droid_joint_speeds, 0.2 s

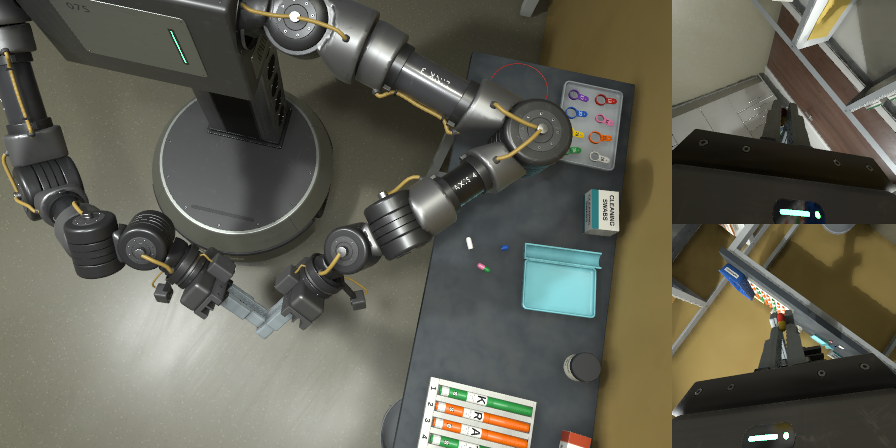R joints 50 -15 -46 89 -55 -45 6, 493 283 117, 30 84 -44, -68 -14 -72, 9. L joints 63 79 -69 131 -30 -13 32, 507 299 101, 65 -54 -53, 69 13 71, 9. Torso joints 648. Camera 568 431 1085, -25 -6 -97, -23 97 0

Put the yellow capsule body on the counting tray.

[0.00, 0.00, 0.00, 0.00, 0.00, 0.00, 0.00, 0.94, 0.22, -0.03, -0.33, -0.09, 0.12, 0.02, -0.07, 0.94, 0.000]
